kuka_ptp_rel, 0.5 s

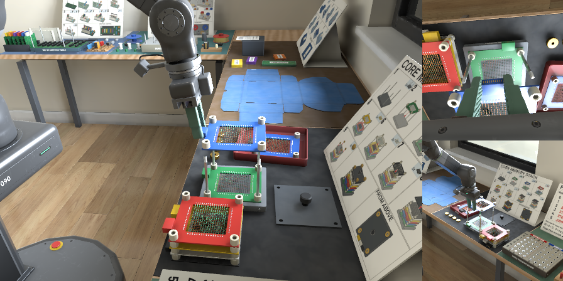R joints -16 40 90 -2 41 9, 580 74 908, 16 2 -99, -15 99 -1, 27. Torso joints 453. Base. Camera 789 -516 1241, -26 83 -50, 96 27 -4

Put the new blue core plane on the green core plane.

PTP_REL {A1 -0.71, A2 -0.05, A3 0.85, A4 -0.20, A5 -0.79, A6 0.88}
GRIP(0.0)
